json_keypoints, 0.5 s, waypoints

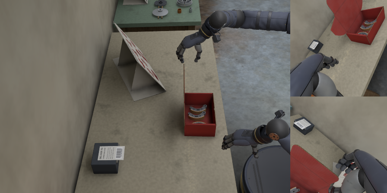R 612 -64 339, 6 0 -100, 100 8 6, 46, tips 15 16 124, 21 77 125, 4 77 125, -13 78 122, -28 80 109. L 417 330 204, -1 0 -100, -87 50 0, 96, tips 15 12 123, 21 -105 125, 4 -106 125, -13 -107 122, -28 -103 103. Base. Camera 662 1127 1251, 10 -72 -69, -100 -7 -7
{"right": {"points": [604.9, -63.5, 459.1, 579.1, -66.2, 337.4, 644.9, -61.0, 341.3], "thumb": [15.0, 15.8, 124.4], "index": [20.6, 76.5, 125.4], "middle": [4.1, 77.3, 125.3], "ring": [-12.5, 77.7, 121.9], "little": [-27.7, 80.4, 109.2]}, "left": {"points": [418.0, 329.8, 323.7, 367.2, 358.7, 204.0, 467.6, 300.6, 203.5], "thumb": [15.2, 12.3, 123.0], "index": [21.1, -104.5, 124.6], "middle": [3.9, -106.2, 125.4], "ring": [-12.6, -107.0, 121.9], "little": [-27.9, -103.0, 103.0]}, "base": [0.0, 0.0, 0.000]}

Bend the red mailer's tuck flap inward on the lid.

{"right": {"points": [603.2, -26.3, 454.1, 579.6, -26.2, 332.2, 643.0, -26.8, 336.5], "thumb": [15.1, 17.8, 124.2], "index": [20.6, 75.2, 125.2], "middle": [4.1, 75.1, 124.8], "ring": [-12.5, 76.7, 121.9], "little": [-27.6, 79.4, 109.3]}, "left": {"points": [418.4, 330.5, 323.3, 367.5, 359.2, 203.5, 467.9, 301.1, 203.1], "thumb": [15.1, 12.2, 123.6], "index": [21.1, -106.1, 124.4], "middle": [3.8, -106.2, 125.3], "ring": [-12.8, -106.5, 121.8], "little": [-28.1, -104.5, 102.6]}}
